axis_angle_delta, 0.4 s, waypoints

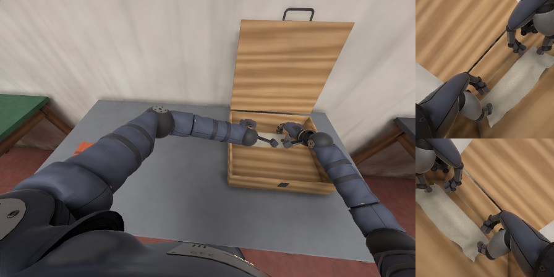R 667 -219 857, 28 5 -96, 87 40 28, 27, tips 16 29 123, 23 71 125, 6 71 124, -10 40 64, -21 39 58. L 639 -51 859, 28 5 -96, -96 10 -27, 28, tips 16 -28 123, 23 -71 125, 6 -72 124, -10 -40 64, -21 -39 58. Base. Head 15 52. Camera 121 18 1438, 60 16 -79, 26 -97 0

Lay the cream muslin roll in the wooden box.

right position: 2.8 -0.7 0.8; rotation: -0.19 0.97 0.15 15.6; gripper: 4.2; thumb: 0.0 -1.1 0.1; index: 0.0 0.4 0.1; middle: 0.0 0.4 0.2; ring: 0.0 0.0 0.2; little: 0.0 0.0 0.2
left position: 2.4 1.6 0.7; rotation: -0.16 0.98 -0.14 15.7; gripper: 4.2; thumb: -0.1 1.0 0.1; index: 0.1 -0.4 0.1; middle: 0.0 -0.4 0.2; ring: 0.0 0.0 0.3; little: 0.0 0.0 0.2
base: 0.0 0.0 0.0
head: -0.1 -0.1
